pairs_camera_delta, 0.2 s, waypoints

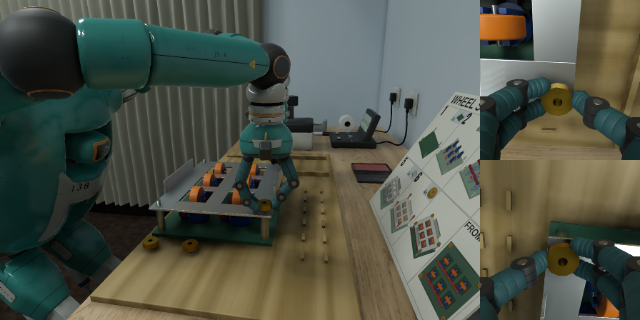R 46 76 563, 1 95 30, -100 0 5, 18, tips 0 -17 144, 12 17 145, -12 18 146. L 103 -7 827, 6 96 26, 23 -27 94, 18, tips 0 18 144, 12 -16 146, -12 -19 146. Base. Camera 1083, -4 -96 -29

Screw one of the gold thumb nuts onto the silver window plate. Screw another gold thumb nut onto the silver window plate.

R: position x=-1 y=+1 z=-1 rotation rx=+0.7 ry=+27.0 rz=+8.0 grip=-15 thumb thumb_x=+0 thumb_y=+23 thumb_z=-11 index index_x=+0 index_y=-20 index_z=-8 middle middle_x=+0 middle_y=-22 middle_z=-9 | L: position x=+2 y=+2 z=+1 rotation rx=+1.5 ry=+27.1 rz=+7.7 grip=-15 thumb thumb_x=+0 thumb_y=-22 thumb_z=-10 index index_x=+0 index_y=+15 index_z=-6 middle middle_x=+0 middle_y=+22 middle_z=-9 | base forward=+0 left=+0 turn_left=+0.0
